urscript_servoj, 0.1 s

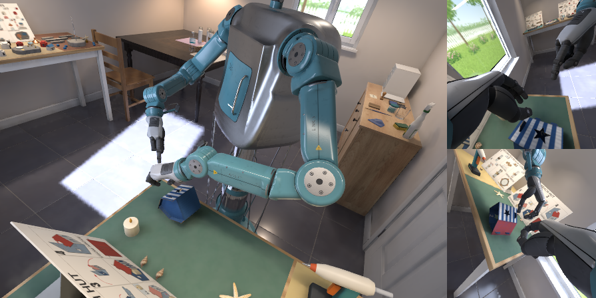R joints 31 24 -57 92 63 -51 -32, 378 1 123, -2 16 -99, 25 96 15, 0, tips 33 78 94, 29 110 121, 5 40 64. L joints 14 53 -48 113 37 -37 43, 377 170 135, -6 -37 -93, -96 26 -4, 20, tips 15 -30 125, 23 -64 125, 6 -64 125. Torso joints 500. Base. Camera 440 712 687, -34 -73 -59, -94 32 14
servoj([0.5400, 0.4194, -0.9967, 1.6101, 1.0977, -0.8828, -0.5576]) # right
rq_move(255) # right
set_thumb([0.033, 0.078, 0.094]) # right
set_index([0.029, 0.110, 0.121]) # right
set_middle([0.005, 0.040, 0.064]) # right
servoj([0.2508, 0.9236, -0.8345, 1.9699, 0.6389, -0.6401, 0.7559]) # left
rq_move(202) # left
set_thumb([0.015, -0.030, 0.125]) # left
set_index([0.023, -0.064, 0.125]) # left
set_middle([0.006, -0.064, 0.125]) # left
set_torso([0.500])
set_base([0.000, 0.000, 0.0000])

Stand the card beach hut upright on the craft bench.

servoj([0.5399, 0.4188, -0.9971, 1.6108, 1.0963, -0.8829, -0.5563]) # right
set_thumb([0.033, 0.078, 0.095]) # right
set_index([0.029, 0.111, 0.121]) # right
servoj([0.2497, 0.9249, -0.8340, 1.9707, 0.6388, -0.6389, 0.7563]) # left
set_middle([0.006, -0.065, 0.125]) # left
set_base([-0.002, 0.000, -0.0724])
